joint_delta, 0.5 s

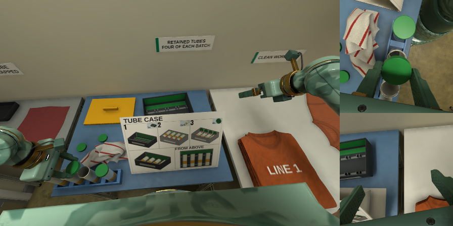R joints 7 59 -1 124 82 -91 46, 441 -360 333, 57 14 -81, 20 -98 -3, 110. L joints 67 88 -100 132 93 -64 -28, 251 324 216, 1 -24 -97, -100 -1 0, 46. Torso joints 509. Base. Camera 96 -6 716, 58 -5 -81, -8 -100 0

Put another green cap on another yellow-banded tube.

R499500501501500500500500 L462465479465436555501490 B500500500
